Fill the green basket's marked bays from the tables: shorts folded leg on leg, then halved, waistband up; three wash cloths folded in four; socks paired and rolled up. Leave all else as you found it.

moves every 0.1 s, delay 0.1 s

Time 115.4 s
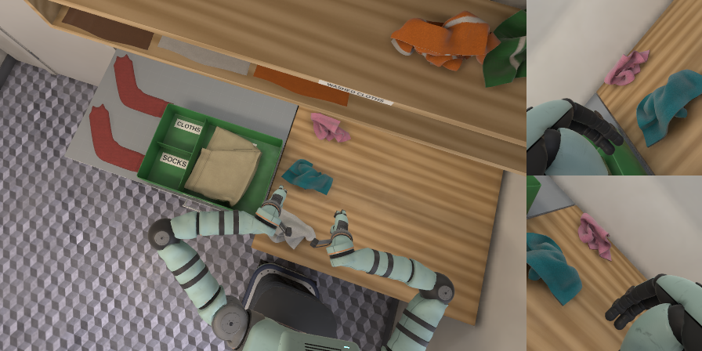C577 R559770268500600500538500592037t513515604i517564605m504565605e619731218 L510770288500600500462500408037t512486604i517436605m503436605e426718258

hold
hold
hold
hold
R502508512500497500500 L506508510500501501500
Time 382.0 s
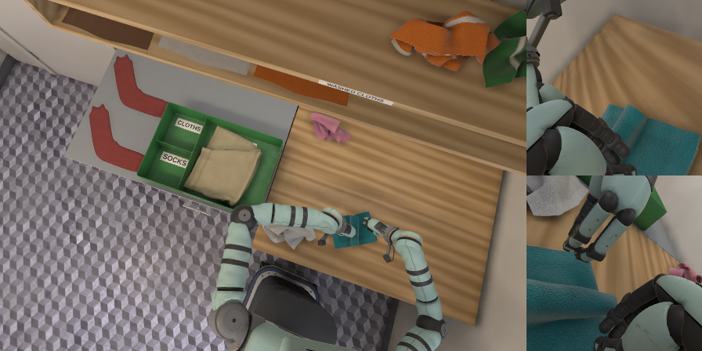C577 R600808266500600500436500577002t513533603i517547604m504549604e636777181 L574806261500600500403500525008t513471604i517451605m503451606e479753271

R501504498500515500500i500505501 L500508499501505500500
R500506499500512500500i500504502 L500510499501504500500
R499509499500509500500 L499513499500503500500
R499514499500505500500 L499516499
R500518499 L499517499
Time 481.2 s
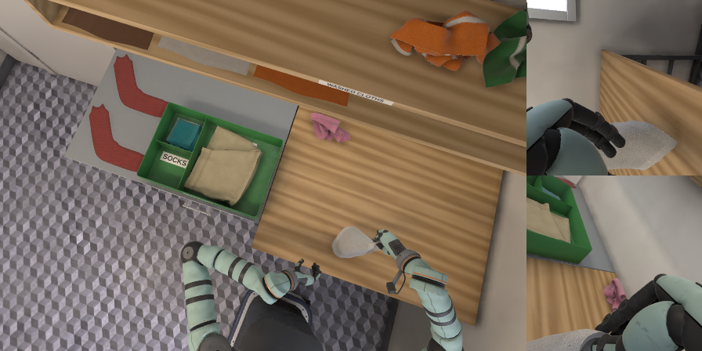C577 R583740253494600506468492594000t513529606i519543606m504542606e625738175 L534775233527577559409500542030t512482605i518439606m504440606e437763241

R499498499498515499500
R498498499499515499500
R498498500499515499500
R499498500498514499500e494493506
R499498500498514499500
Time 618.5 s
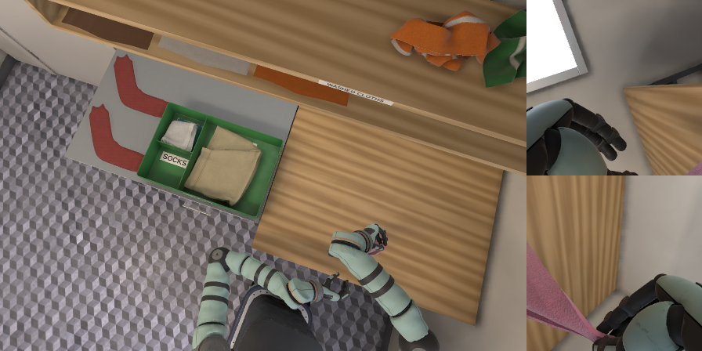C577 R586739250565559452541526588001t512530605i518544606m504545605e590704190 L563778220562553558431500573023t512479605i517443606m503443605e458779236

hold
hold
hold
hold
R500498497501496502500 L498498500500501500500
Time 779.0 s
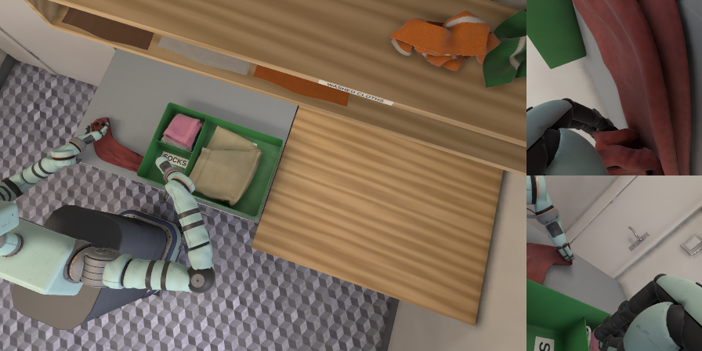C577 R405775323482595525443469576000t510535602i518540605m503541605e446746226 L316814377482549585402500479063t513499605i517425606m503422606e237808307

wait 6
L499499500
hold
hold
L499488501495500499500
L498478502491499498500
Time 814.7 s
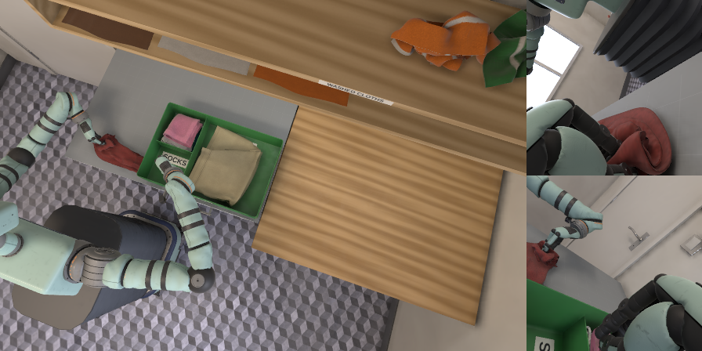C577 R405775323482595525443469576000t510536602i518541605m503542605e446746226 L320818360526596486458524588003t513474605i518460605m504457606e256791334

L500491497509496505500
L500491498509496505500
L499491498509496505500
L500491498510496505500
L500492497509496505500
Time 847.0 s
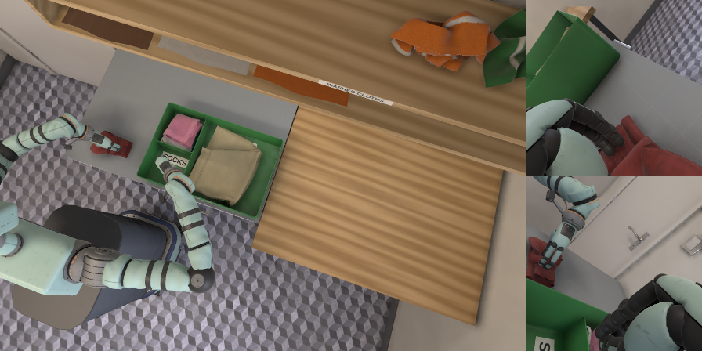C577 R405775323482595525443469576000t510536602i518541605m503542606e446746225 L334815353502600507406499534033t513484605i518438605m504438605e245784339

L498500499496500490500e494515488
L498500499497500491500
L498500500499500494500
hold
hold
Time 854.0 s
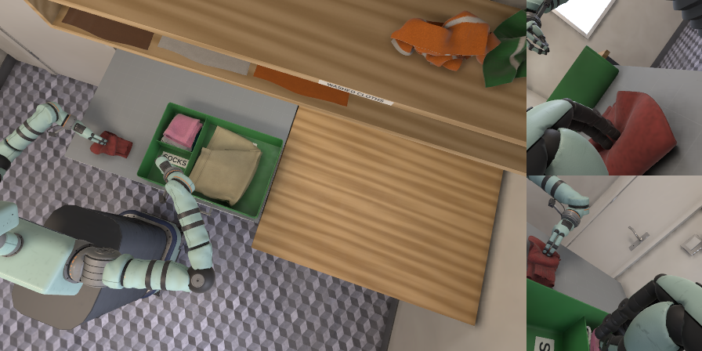C577 R405775323482595525443469576000t509536603i518541605m503542606e446746226 L318818362527596495415526546050t513492605i517429605m503430606e234790330

L501500498t500489500i500510500m500506500
L502499498500500499500t500497500i500505500m500506499
L502499498500500498500t500497500i500504500
L501500498t500494499i500506499m500504499
L502500498499500499500t501482495i500512497m500507498
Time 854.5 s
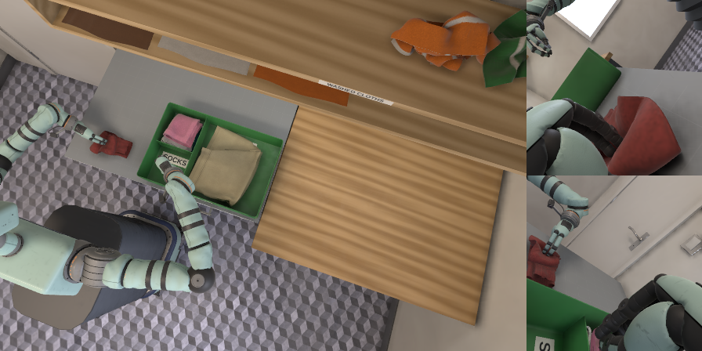C577 R405775323482595525443469576000t509536603i518541605m503542606e446746226 L319818361530595494416529546030t513482605i517440606m503439605e234791329

L502500498499500499500t502474491i500518494m500510497
L502500498t501483494i500512496m500508498
L501500499500500499500t501495499i500506499m500504500
L500499499t500500501i500503500m500501501
L500499499t500501501
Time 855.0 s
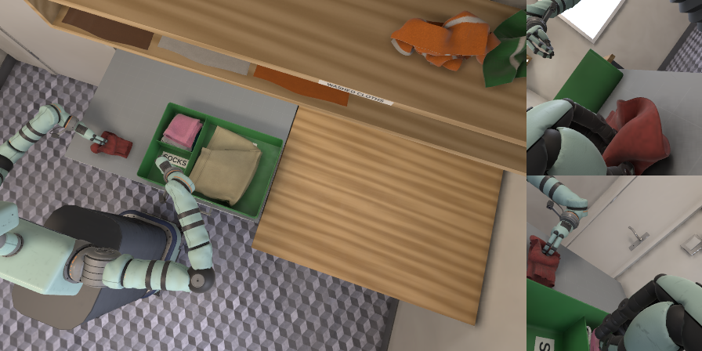C577 R405775323482595525443469576000t509536603i518541605m503542606e446746226 L320818361531595493417531546010t513470602i518448604m503446604e235791329

Li500502500
Lt500501501i500501501
Lt500502501i500500501
hold
L500500499499500499500t500494499i500504499m500503500
L500500499498500496500t502483494i499510496m500506498
L500501500497500494500t503474489i499516493m500510497
L500501499497499494500t503474487i499517492
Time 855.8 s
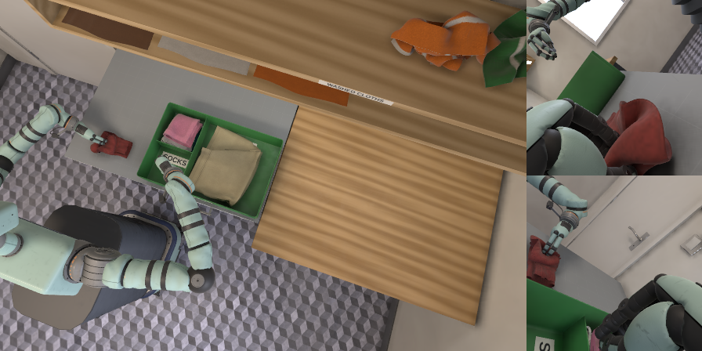C577 R405775323482595525443469576000t509536603i518541605m503542606e446746226 L321818361534594491418534545009t513471604i518451604m503449604e235792328

L500500499497499494500t503475488m501508497
L501500499497500493500i500517493m501508497
L501501499497500493500t504475488i502518493m501508497
Rt500501499 L501501499496500494500
L501500499496500494500t505474488i502519492m500509497
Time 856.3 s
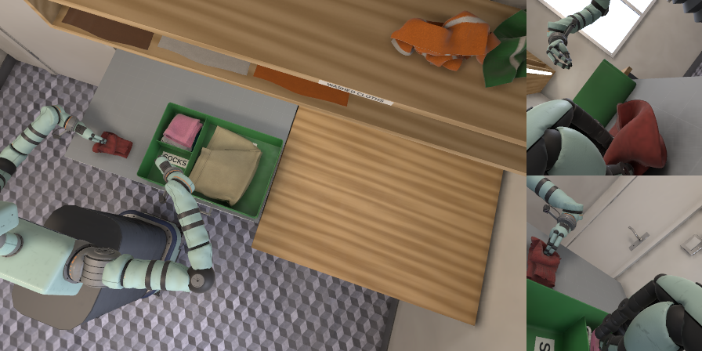C577 R405775323482595525443469576000t509536603i518541605m503542606e446746226 L321818360545588486422547542006t512469603i515451604m504451604e236795326

L500500498497500494500t503473487m500509496
L500501498497500494500m500510496
L501501499497500493500i499520491
L501501499497500494500
L501500499
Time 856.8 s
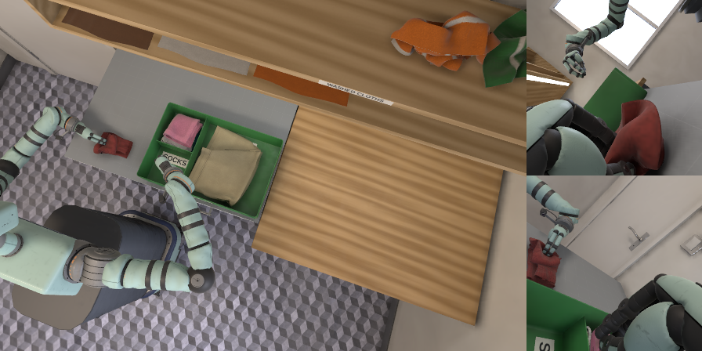C577 R405775323482595525443469576000t510536602i518541605m503542606e446746226 L322818360555581480429558539005t513469603i517451605m503452604e237798324

Lt504472487
hold
Rt500502500
Lt504472486i500521490m501510495
hold
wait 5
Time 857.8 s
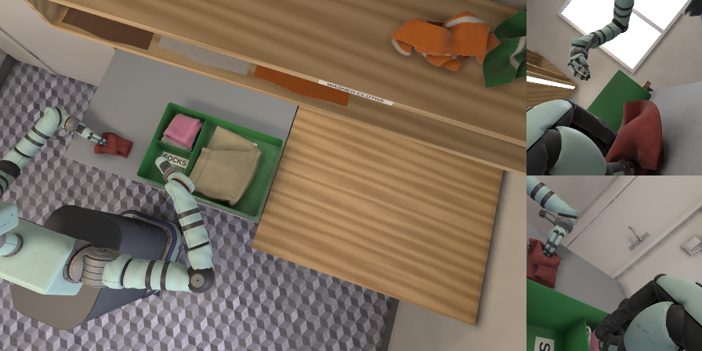C577 R405775323482595525443469576000t510536603i518541605m503542606e446746226 L322818360557579479430560538005t513469604i517451605m505452605e238798323

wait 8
L500497498502500503500
L499493499503500506500
L499491499503499507500
L499491499504499507500
L498490500504500507500
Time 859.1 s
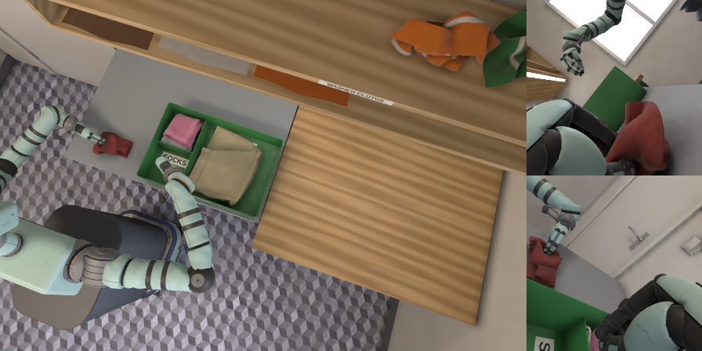C577 R405775323482595525443469576000t510536603i518541605m503542606e446746226 L322816360550585483424552540005t513469604i517451605m505452605e236796325

L497490500504500507500
L497491500505499508500
L498492500505499510500
L498492500505499511500
L497492500505499511500
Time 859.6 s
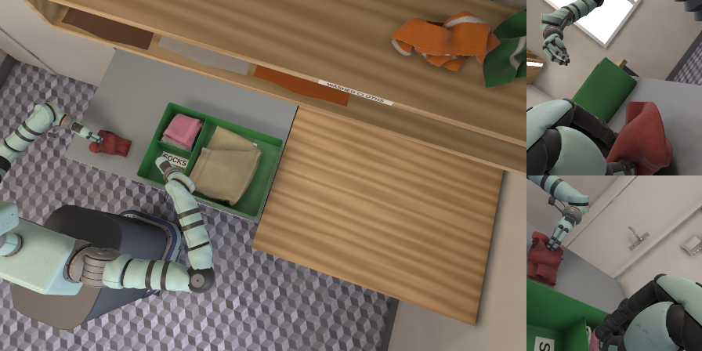C577 R405775323482595525443469576000t510536603i518541605m503542606e446746226 L320812361537593491417537543005t513470604i517452605m505453604e233791329

L497492501505498512500
L497492501506498512500
L497492500506499512500t503471485
L497492500506499513500
L497493500506499513500
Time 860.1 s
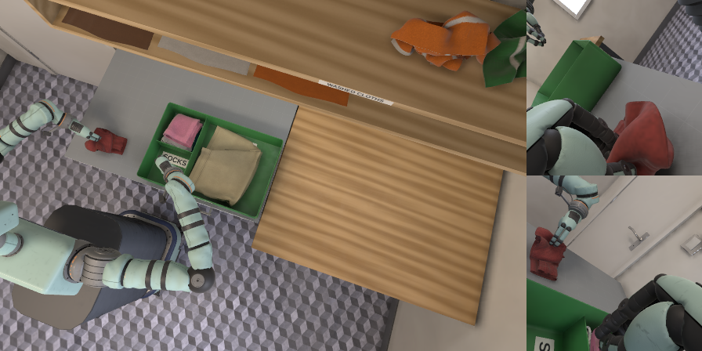C577 R405775323482595525443469576000t510536603i518541605m503542606e446746226 L318809362512599503410510543005t513470604i517452605m505453604e232782335

L497494500506499513500
L498494500506498513500
L498495500506498513500
L498496499506499513500
L499496499506499513500
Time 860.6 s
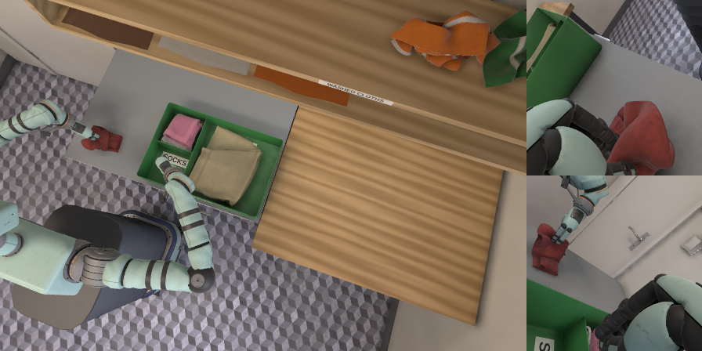C577 R405775323482595525443469576000t510536603i518541605m503542606e446746226 L316806363490598514410485540005t513470604i517453605m505453604e235773342

L500497499506499513500
L500497499505499513500
L500497499505499513500
L500497499505499513500
L500497499505500513500
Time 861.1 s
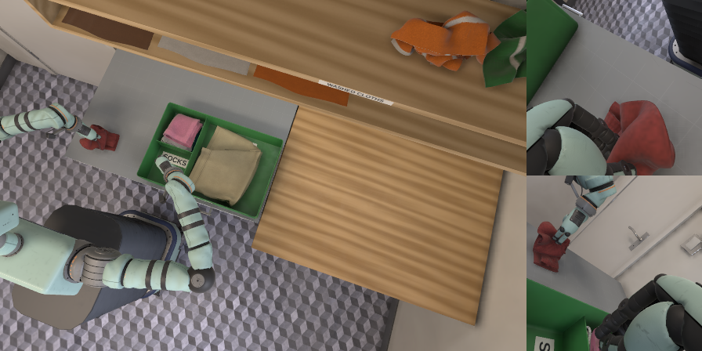C577 R405775323482595525443469576000t510536603i518541605m503542606e446746226 L316805363463590524417456535004t513470604i517453605m505454604e242764347

L500498499505500512500
L500498499505499512500
L499498499504499512500
L500499499504499511500
L500499499504499511500e519494503
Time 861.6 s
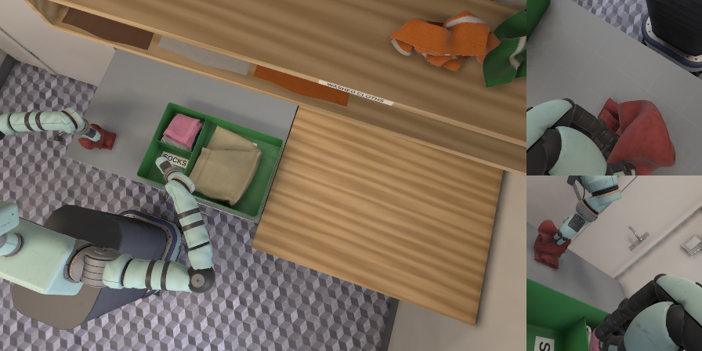C577 R405775323482595525443469576000t510536603i518541605m503542606e446746225 L315804363443576531430435529004t513470604i517453605m505454604e252757351

L500499499504499511500
L500499499504500510500
L500499499504500510500
L499499499504499509500
L499499499503499505500
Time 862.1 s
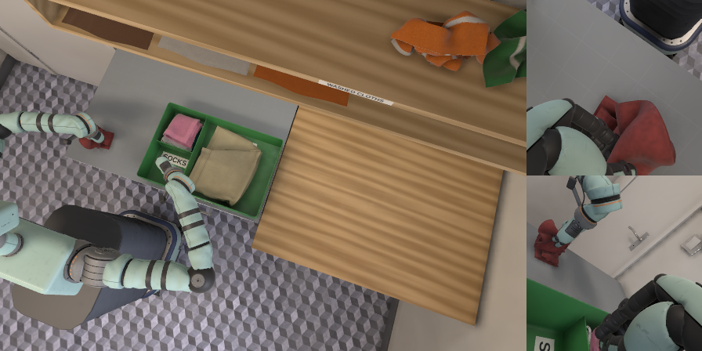C577 R405775323482595525443469576000t510536603i518541605m503542606e446746225 L315804363429560536444420523004t513471604i517454605m505454604e262753353

hold
hold
hold
hold
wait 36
L499499499501500504500
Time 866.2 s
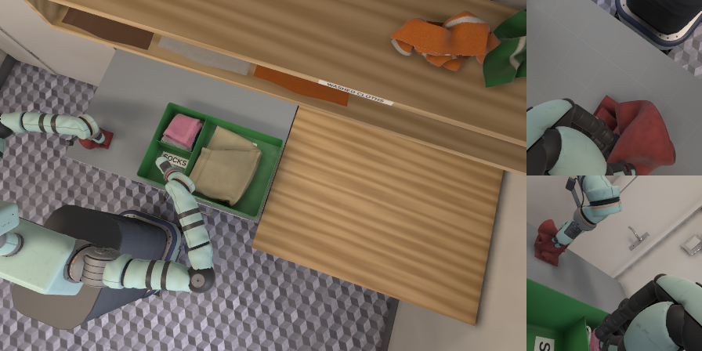C577 R405775323482595525443469576000t510536603i518541605m503542606e446746225 L315804363427558536446418521004t513471604i517454605m505454604e264751353

L500499499503500507500
L501498499504500508500
L500499499503500509500
L500499499503500509500
L501499498504500509500
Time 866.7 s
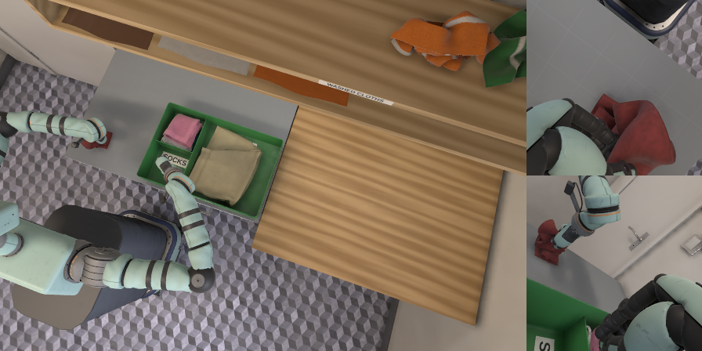C577 R405775323482595525443469576000t510536603i518541605m503542606e446746225 L316804363419545539458411517004t513471604i517454605m505454604e270749353

L501500498504500510500
L502500498504501510500
L504501497504501510500
L505501497504500510500
L505502497505500510500
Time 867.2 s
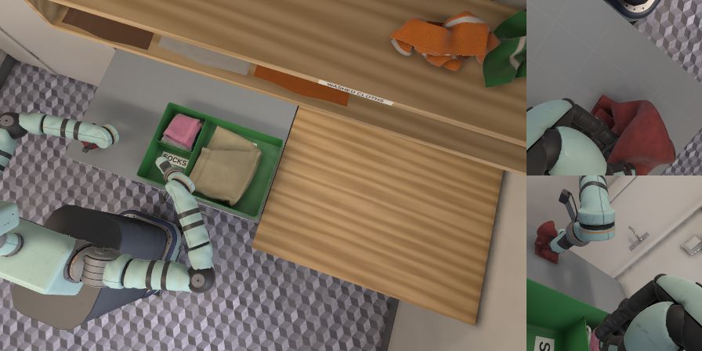C577 R405775323482595525443469576000t510536603i518541605m503542606e446746225 L317804362413526542476403510004t513471604i517454604m505454604e282746351

L506503496504500509500
L507503496503500507500
L506502496502500504500
L505501497
L505501497500499499500
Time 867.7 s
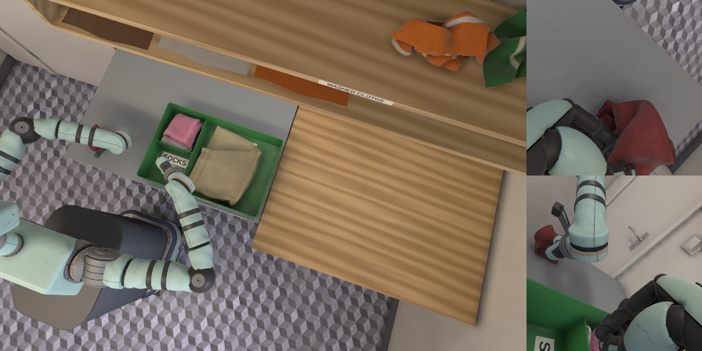C577 R405775323482595525443469576000t510536603i518541605m503542606e446746226 L321806361410512543489401504004t513471604i517454604m505454604e293746346

L505501497
L505501497499500499500e503508497
L504500497499500499500
L503500498
L502499499500500499500
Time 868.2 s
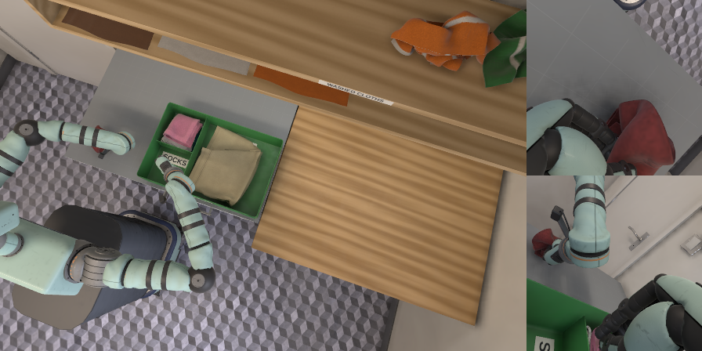C577 R405775323482595525443469576000t510536603i518541605m503542606e446746226 L325807359410513542488401505004t513471604i517454604m505454604e296748345

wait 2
L498499499
hold
L501499499500499499500
L503499498499499497500
L504500497499500496500
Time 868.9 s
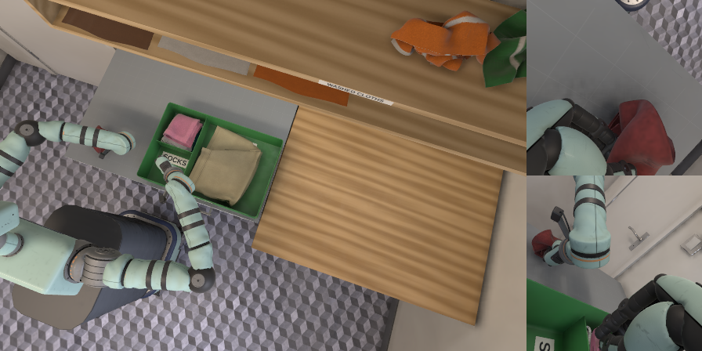C577 R405775323482595525443469576000t510536603i518541605m503542606e446746226 L325808359410514541487401505004t513471604i517454604m505454604e296748345

L505501497499501497500
L505501497499500497500
L505501497498500495500
L505501497498500494500
L504501497498500493500
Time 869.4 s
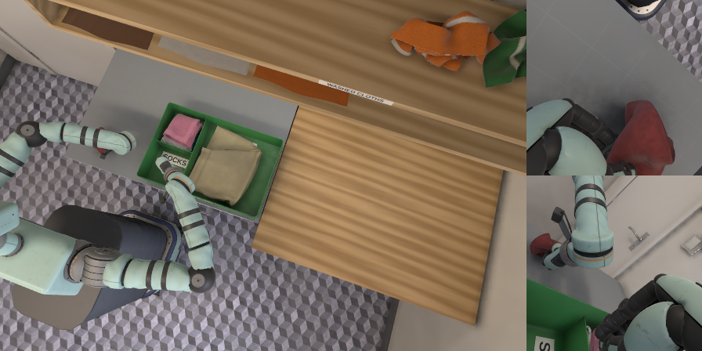C577 R405775323482595525443469576000t510536603i518541605m503542606e446746226 L329809358411523540479403508004t513471604i517454604m505454604e296750345

L504501497497500491500
L504500498496500490500
L504500498496500490500
L503501498497500491500
L502502498497500491500e489512502
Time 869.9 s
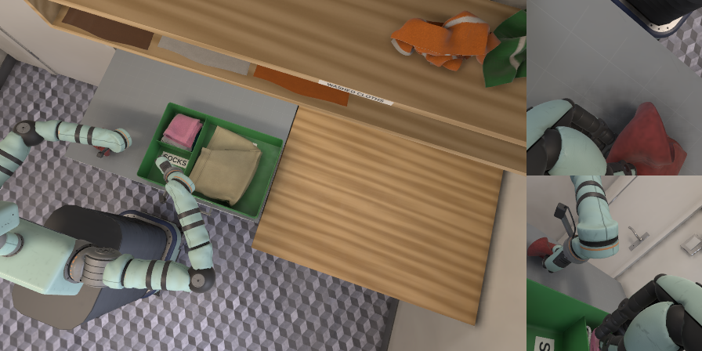C577 R405775323482595525443469576000t510536603i518541605m503542606e446746226 L332811357417540538463408514004t513470604i517453605m505454604e291753346

L502501498497500492500
L501500499i499519491
Rt500501499 L499499499500500499500
hold
Lt503470485m499509496
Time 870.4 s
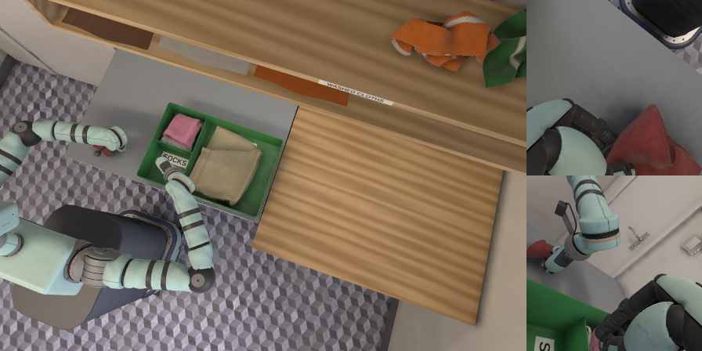C577 R405775323482595525443469576000t510536603i518541605m503542606e446746226 L334812356421550537453413517004t514470604i518453605m505453604e287756347

hold
Lm500510496
hold
Rt500502500
Li498520491
hold
Li498520490
Lt503469485m500510495
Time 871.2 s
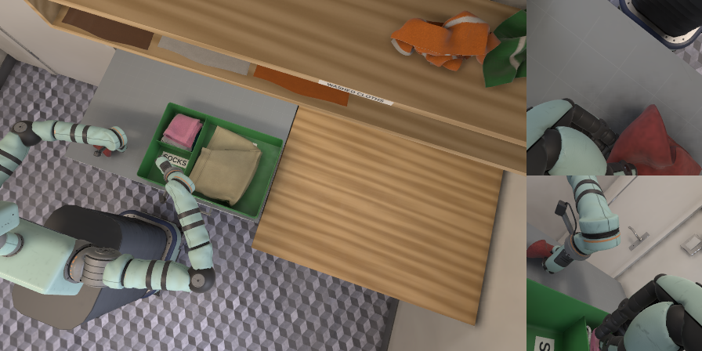C577 R405775323482595525443469576000t510536603i518541605m503542606e446746226 L334812356421550537453413517004t514471604i518454605m504454605e287756347

L499499499499500497500t502473488i498516492m500507496
L500499498498500493500t501487495i499505497m500500499
L500499498497500492500t499501499i499494499m500493500
L499499499496500492500t499505500i499492500m500492500
L499499499497500491500t499505500i499493500m499493500
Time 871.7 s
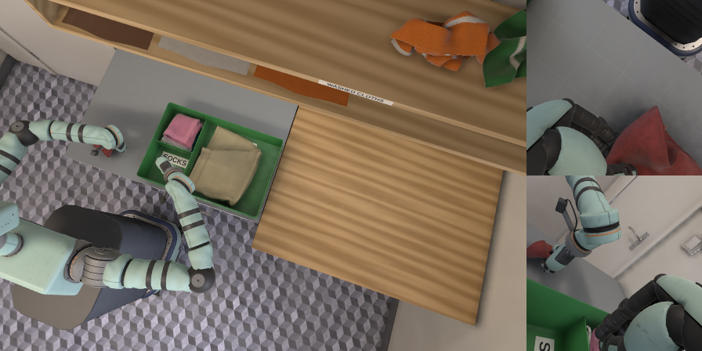C577 R405775323482595525443469576000t510536603i518541605m503542606e446746226 L334813356426557535447418520008t513472604i518451605m504451605e283758348

L499500499497500491500t499504500i499495500
L499499498498500494500t500502500i499498500m500499500
Lt500500501i500501500m500501500
Lt500497500i501500500m501500500
Lt501491498i500504499m500502500
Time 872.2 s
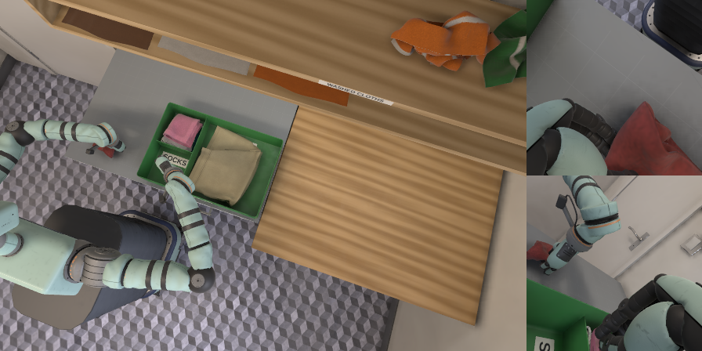C577 R405775323482595525443469576000t510536603i518541605m503542606e446746225 L335813355433567533437426523020t512477605i517444605m503445605e278760349

Lt501487496i500507498m500504499
Lt501491497i500505499m500503499
L499498500499500498500t500496499i500502500m500501500
L500498500497500493500t500503500i500497500m500497500
L500498499496500489500t500512502i500492501m500492501
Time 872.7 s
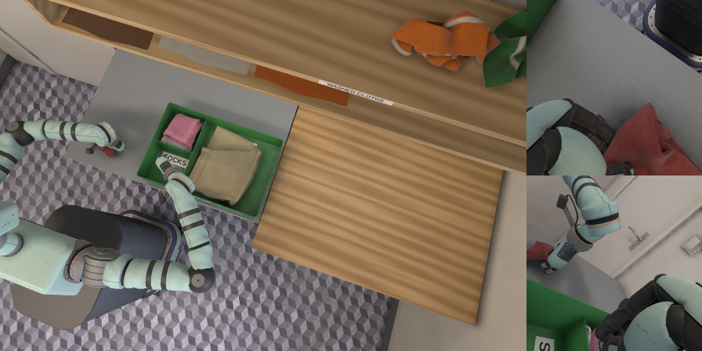C577 R405775323482595525443469576000t510536603i518541605m503542606e446746226 L335813355435569532435428524009t513469603i518448605m503447605e277760349

L499498499496500488500t500515502i500489501m500490501
L499499499496500487500t500513501
L499499499495500487500m500496500
L500498499495500488500
L500498499495500487500t500501500e484517495
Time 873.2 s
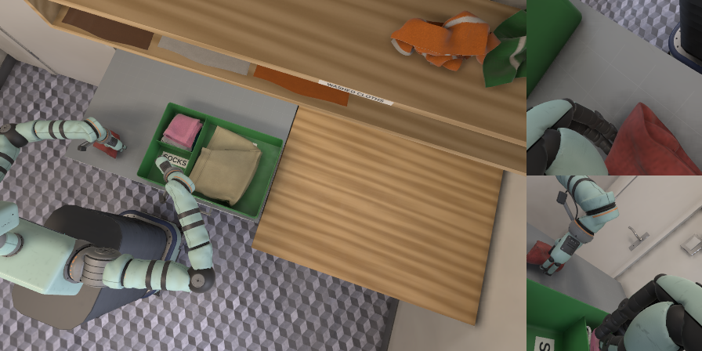C577 R405775323482595525443469576000t510536603i518541605m503542606e446746225 L336813355453585525420447530036t513485605i518436606m503436605e267766349

L499499499495500487500
L499499499496500487500
L500498499496500487500
L500499500495500488500
L499499499496500489500
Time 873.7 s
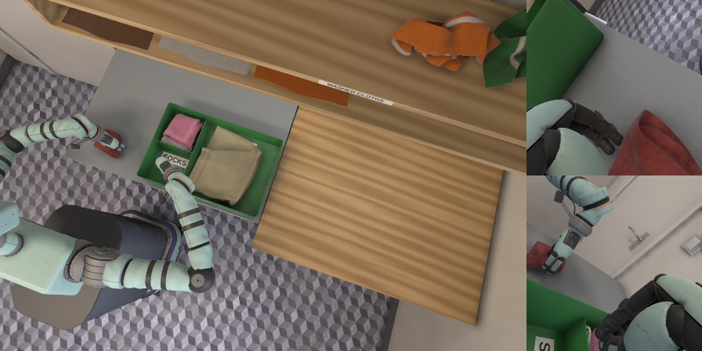C577 R405775323482595525443469576000t510536603i518541605m503542606e446746225 L337814354476596517410471534037t513486605i518436606m503436605e258774346

L499499499498500494500
hold
hold
hold
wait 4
L498495499499500496500
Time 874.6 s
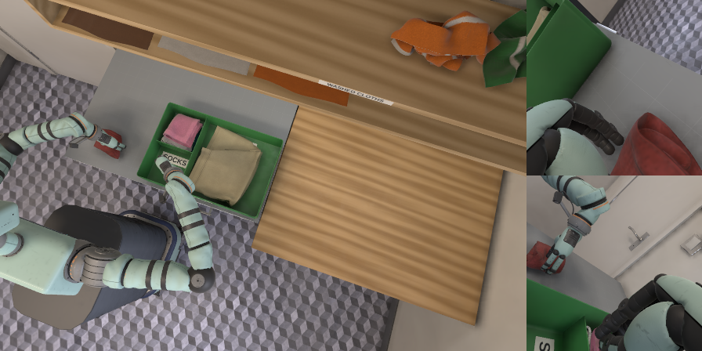C577 R405775323482595525443469576000t510536603i518541605m503542606e446746226 L337814354483598514408479534037t513486605i518436606m503436605e254778344

L498491500497500493500
L498490500497500493500
L497491500498500493500
L498491500497500492500
L498490500497500492500
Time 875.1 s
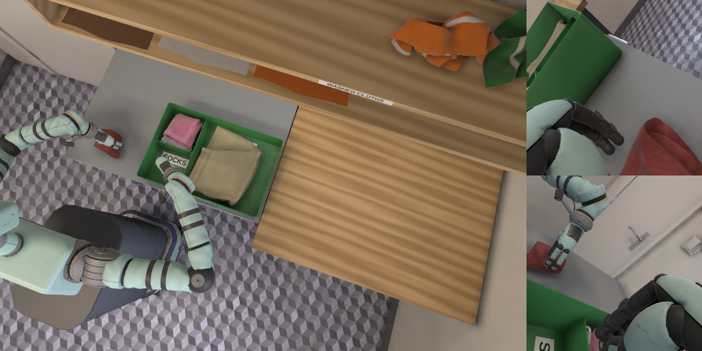C577 R405775323482595525443469576000t510536603i518541605m503542606e446746226 L337811354492599510407489535037t513485605i518436606m503436605e250779343

L497490500497500493500
L497491500498500493500
L498494499
hold
hold
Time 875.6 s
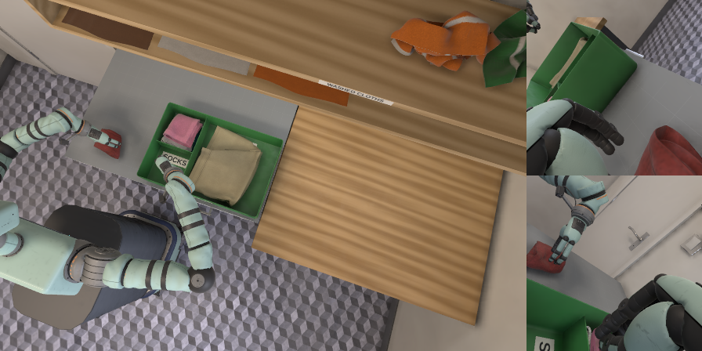C577 R405775323482595525443469576000t510536603i518541605m503542606e446746226 L337807355505600506406503535037t513485605i518436606m503436605e246781341

L500499500499500500500
hold
hold
L496493499500500498500t500502500i500498500m500498500
L494487500500500497500t500508500i500492500m500492500
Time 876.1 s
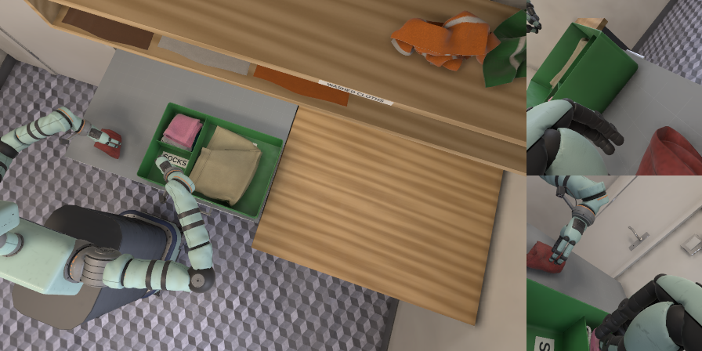C577 R405775323482595525443469576000t510536603i518541605m503542606e446746226 L337806355505600505406503535037t513485605i518436606m503436605e247781341

L492486502500501497500t500513500i500487500m500487500
L491486503499501496500t500517500i500484500m500484500
L491487502499500496500t500517499i500483499m500483500
L489488502499500496500t500513498i500488498m500487499
L488489503499501496500m500493500e492501496
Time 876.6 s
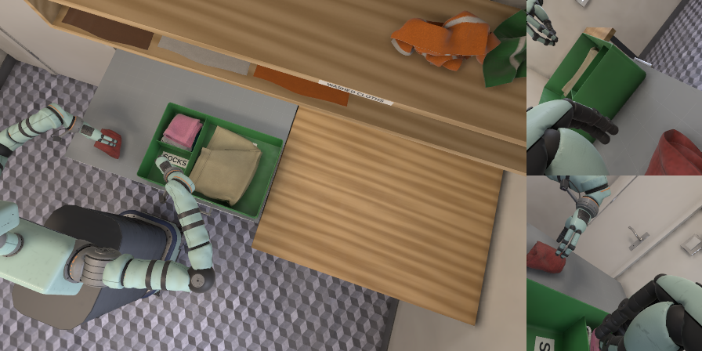C577 R405775323482595525443469576000t510536603i518541605m503542606e446746226 L334800356512599504407510536074t513504605i518417606m503418606e242779341

L488490504500501497500
L487492504500501498500m500499500
L487493503500501498500
L487493504500502498500
L486494504
